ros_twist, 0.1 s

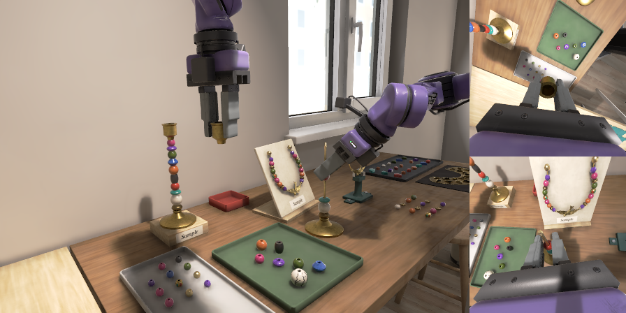R 490 0 142, 70 5 -71, 7 -100 0, 20. L 551 263 268, 0 0 -100, -99 -12 0, 30. Base. Camera 192 621 332, 66 -72 -22, -74 -67 -5

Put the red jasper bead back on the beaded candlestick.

right_twist: {linear: {x: -0.007, y: 0.007, z: -0.066}, angular: {x: -0.02, y: 0.00, z: -0.02}}
right_gripper: {position: 0.016}
left_twist: {linear: {x: 0.000, y: 0.000, z: 0.000}, angular: {x: 0.00, y: 0.00, z: 0.00}}
left_gripper: {position: 0.000}
cmd_vel: {linear: {x: 0.000, y: 0.000}, angular: {z: 0.00}}
